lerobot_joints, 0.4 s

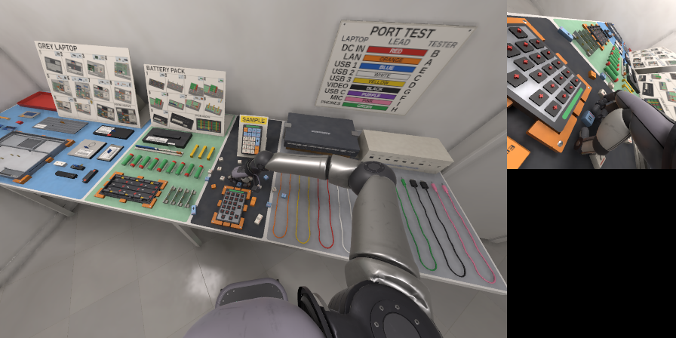R joints 84 38 74 93 -89 -34 -11, 515 -8 0, 0 0 -100, 46 89 0, 20, tips 13 17 91, 14 62 91, 5 37 63, -8 34 55. Torso joints 736. Base. Head -8 52. Camera 125 -12 602, 61 -8 -79, -14 -99 0
{"j1.pos": 84.1, "j2.pos": 38.4, "j3.pos": 73.9, "j4.pos": 92.8, "j5.pos": -89.1, "j6.pos": -33.9, "j7.pos": -10.8, "grip.pos": 24, "thumb_x.pos": 13.3, "thumb_y.pos": 17.1, "thumb_z.pos": 90.8, "index_x.pos": 13.8, "index_y.pos": 61.6, "index_z.pos": 91.4, "middle_x.pos": 4.9, "middle_y.pos": 37.0, "middle_z.pos": 62.5, "ring_x.pos": -8.3, "ring_y.pos": 33.7, "ring_z.pos": 55.4, "t1.pos": 736.3, "forward.pos": 0.0, "left.pos": 0.0, "turn_left.pos": 0.0, "pan.pos": -8.0, "tilt.pos": 52.1}

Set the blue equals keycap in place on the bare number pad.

{"j1.pos": 84.0, "j2.pos": 38.3, "j3.pos": 73.6, "j4.pos": 92.7, "j5.pos": -89.2, "j6.pos": -33.6, "j7.pos": -10.7, "grip.pos": 24, "thumb_x.pos": 13.3, "thumb_y.pos": 17.0, "thumb_z.pos": 90.8, "index_x.pos": 14.0, "index_y.pos": 60.8, "index_z.pos": 91.2, "middle_x.pos": 4.9, "middle_y.pos": 37.0, "middle_z.pos": 62.6, "ring_x.pos": -7.7, "ring_y.pos": 33.7, "ring_z.pos": 55.5, "t1.pos": 736.3, "forward.pos": -0.1, "left.pos": 0.0, "turn_left.pos": 0.0, "pan.pos": -8.0, "tilt.pos": 52.0}
